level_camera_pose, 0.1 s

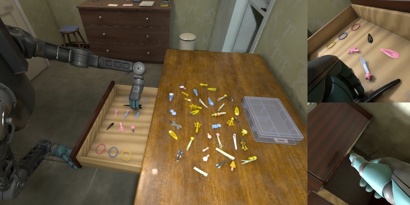R -402 770 426, 83 -54 -14, 54 84 -8, 0, tips 65 95 80, 23 80 105, 5 84 111, -13 78 105. L -125 700 708, 0 100 1, 23 -1 97, 29, tips 16 -24 125, 21 -68 126, 5 -68 126, -12 -66 122. Base. Camera 1355, -1 69 72, 100 2 0
R400692357583446486554584492000t500500500i500500500m500500500r500500500 L469675427500600501523499597029t500500500i500500500m500500500r500500500 B500500500

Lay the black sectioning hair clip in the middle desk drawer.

Lt500499500r500497501
